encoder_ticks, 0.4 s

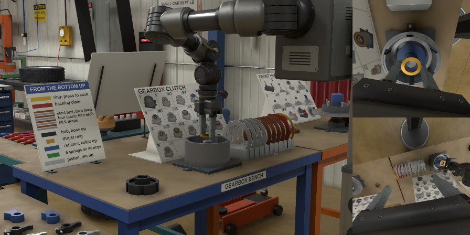R joints 163 20 -124 123 -47 54 -166, 356 -150 1355, 0 0 -100, 0 100 0, 110. L joints 88 17 -112 110 -69 -9 76, 439 127 938, 0 0 -100, -97 26 0, 50. Torso joints 848. Camera -720 1420 1268, 71 -69 -16, -70 -71 0
3901,2275,642,3450,1517,2666,162,110,3052,2243,770,3299,1264,1944,2916,50,848

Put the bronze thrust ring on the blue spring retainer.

3901,2275,642,3448,1516,2666,161,110,3043,2243,767,3290,1270,1937,2907,40,848
